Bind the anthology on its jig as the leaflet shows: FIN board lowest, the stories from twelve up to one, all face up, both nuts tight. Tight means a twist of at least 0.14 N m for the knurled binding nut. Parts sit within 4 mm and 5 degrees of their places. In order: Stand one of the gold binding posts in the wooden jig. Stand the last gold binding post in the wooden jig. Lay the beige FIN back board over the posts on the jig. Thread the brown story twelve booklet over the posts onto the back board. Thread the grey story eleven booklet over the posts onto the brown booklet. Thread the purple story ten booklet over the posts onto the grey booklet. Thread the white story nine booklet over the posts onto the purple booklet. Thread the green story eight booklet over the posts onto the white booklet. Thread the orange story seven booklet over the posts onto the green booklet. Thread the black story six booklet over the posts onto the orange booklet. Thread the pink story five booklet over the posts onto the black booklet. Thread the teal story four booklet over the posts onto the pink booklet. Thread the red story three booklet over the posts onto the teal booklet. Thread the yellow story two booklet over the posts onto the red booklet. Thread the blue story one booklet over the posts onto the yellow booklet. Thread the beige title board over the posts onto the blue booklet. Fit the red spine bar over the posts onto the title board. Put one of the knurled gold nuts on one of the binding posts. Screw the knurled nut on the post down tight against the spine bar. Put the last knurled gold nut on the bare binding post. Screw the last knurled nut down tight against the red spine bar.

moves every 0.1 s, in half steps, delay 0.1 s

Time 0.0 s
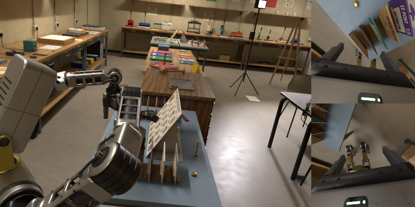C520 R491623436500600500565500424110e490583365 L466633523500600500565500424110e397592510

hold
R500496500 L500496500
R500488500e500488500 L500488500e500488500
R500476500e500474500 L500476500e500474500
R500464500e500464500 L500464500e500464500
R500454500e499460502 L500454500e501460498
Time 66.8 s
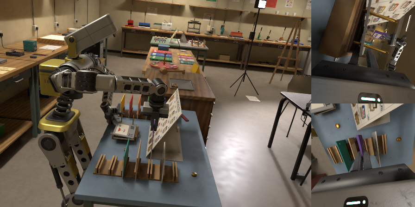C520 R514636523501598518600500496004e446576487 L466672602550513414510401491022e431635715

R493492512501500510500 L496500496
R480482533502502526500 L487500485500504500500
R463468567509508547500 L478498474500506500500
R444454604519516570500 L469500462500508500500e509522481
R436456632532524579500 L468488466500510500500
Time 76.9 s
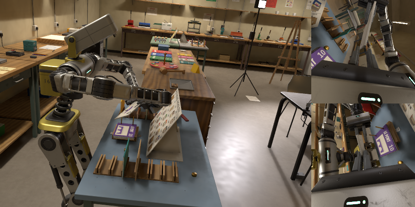C520 R493625571446544572558581493004e460585499 L481635589491498400444418507022e459612708

L497496458500500498500
L498500476
L499500490
hold
hold
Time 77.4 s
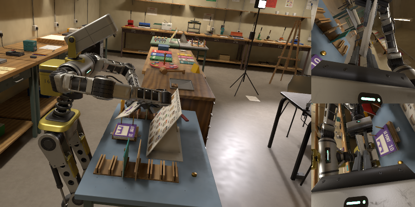C520 R493625571446544572558581493004e460585499 L480634581490499401442419507022e464613701

L500500500500500500478
hold
hold
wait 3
R500500500500500500525
hold
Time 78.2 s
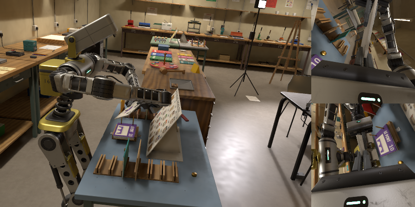C520 R493625571446544572558581493004e460585499 L481634581490499400442419507005e464613701

hold
hold
R507496492
R518486477
R524480468 L493498514495494508500
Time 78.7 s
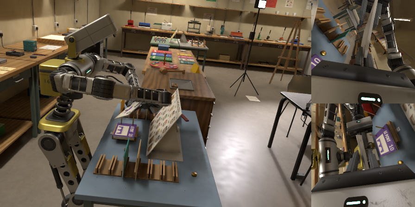C520 R493624570446544572558581493029e460585499 L480634581490499401442419507005e464613701

R527478464 L477494540488480527500
R520482473 L468498556485470537500
R509490489 L468512550487468535500e408554551
L473524538492470533500e413550536
L475528534494470532500e412548528
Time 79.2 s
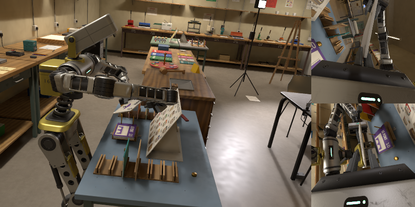C520 R499620563446544572558581493029e461584500 L475635590511490401462408505005e448623712

L475532534496470530500e406546521
L478540532498472528500e403544513
L478546528500472528500e403540505
L478546526500474528500e414530502
L482550521501480520500e444516500
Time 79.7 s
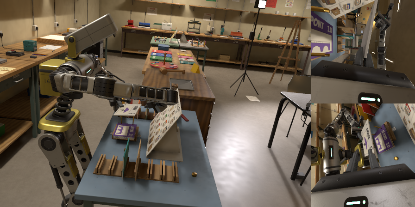C520 R499620563446544572558581493029e461584500 L468645600540495409489401500005e422635717

L489552513499488512500
L496540506500494506500
L498524500
L498512500
hold
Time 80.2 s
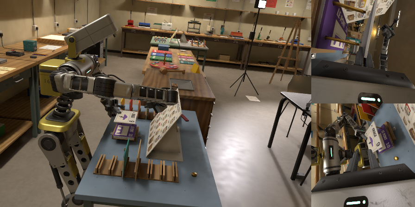C520 R499620563446544572558581493029e461584500 L465656603550500414500400500005e415638716

hold
hold
hold
R487510513508510503500 L500504498
R472520530516524507500 L502508500500502500500
R452534549525538512500 L500512500
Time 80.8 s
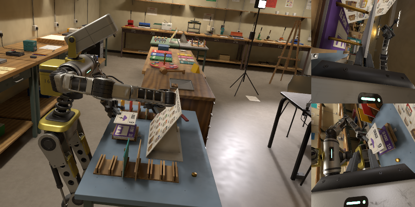C520 R497622565450540576556583493029e460585498 L465657603550500413501400500005e415638716

R437544564533550514500 L500514500
R429548571539556517500 L500514498
R429548571541560517500 L500512498
R442540556533550514500 L500510500
R459528535521534510500 L500506500
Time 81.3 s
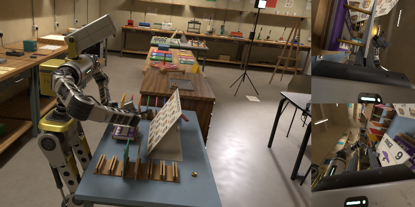C520 R479634583490506599541591499029e441600481 L466661603549500413500400500005e417639716

R481516519512518505500 L500504500
R494506506
hold
hold
L500506500502500502500
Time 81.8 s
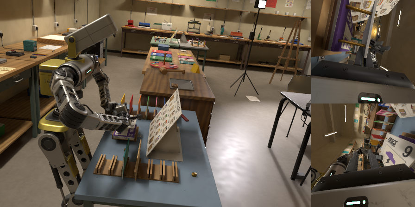C520 R476636586501498600538592501029e436607479 L466662603549500413500400500005e417639716

L500514500504500504500
L500526500507500509500
L502532500511500513500
L500528500509500511500
L500518502506500506500
